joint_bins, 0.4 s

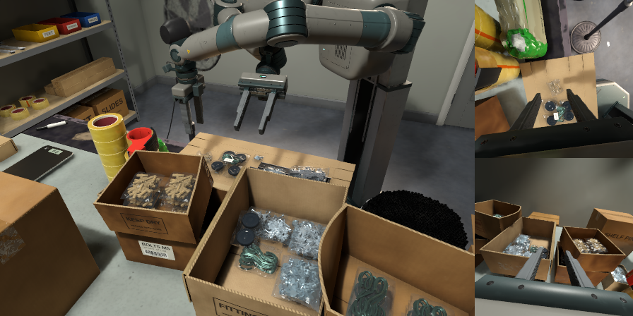R joints 95 -7 -99 94 -151 50 -99, 623 355 298, 58 69 -43, 77 -64 0, 56. L joints 104 10 -120 71 114 -70 8, 711 45 160, 0 0 -100, -71 -71 0, 65. Torso joints 678. Camera 876 1017 714, -25 -77 -59, -94 34 -5

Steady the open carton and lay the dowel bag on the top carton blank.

done
